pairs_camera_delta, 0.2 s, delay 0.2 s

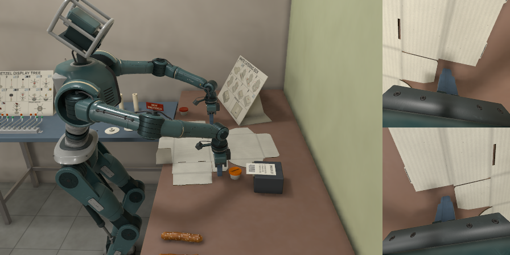R 122 194 1467, 5 85 52, -3 -52 85, 0. L 111 -21 1877, 5 91 40, -2 -40 92, 0. Base. Camera 872, -4 -88 -47

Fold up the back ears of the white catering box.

R: position x=-2 y=-4 z=+12 rotation rx=-0.1 ry=+0.0 rz=+0.1 | L: position x=+0 y=+8 z=-11 | base forward=+0 left=+0 turn_left=+0.0
